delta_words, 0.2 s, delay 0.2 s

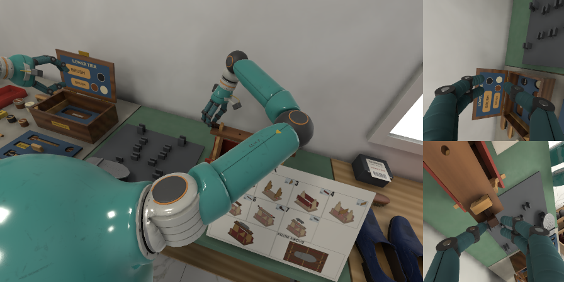R 56 484 668, -24 97 -4, -68 -20 -71, 23, tips 0 -21 145, 12 20 146, -12 19 146. L -465 373 687, 42 47 78, -8 87 -48, 32, tips 0 25 145, 12 -24 146, -12 -24 146. Base. Camera 711, 7 66 75, 99 -11 0

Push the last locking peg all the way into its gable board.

R left 24 up 1 near 10 open 1t500500500i500500500m500500500 L right 0 open 1t500500500i500500500m500500500 B500500500
